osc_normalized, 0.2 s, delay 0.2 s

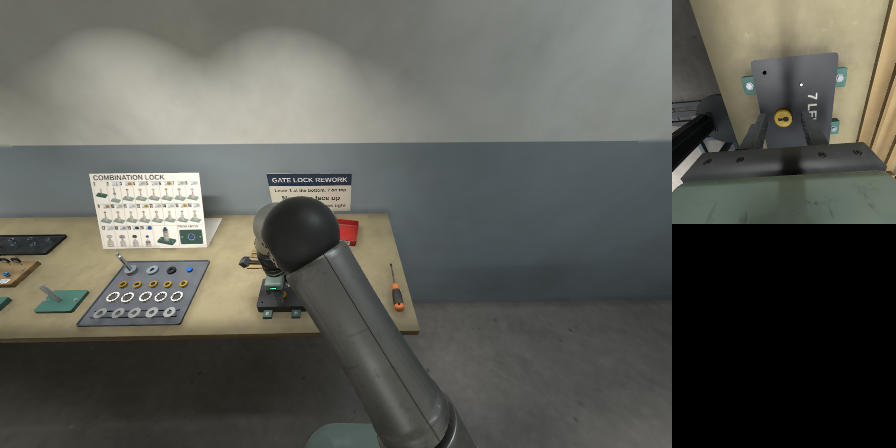R 481 331 55, 0 0 -100, 100 3 0, 48. Camera 17 151 749, 76 1 -65, 1 -100 0

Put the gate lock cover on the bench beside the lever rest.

[0.004, -0.003, 0.000, 0.000, 0.000, 0.000, 0.13]
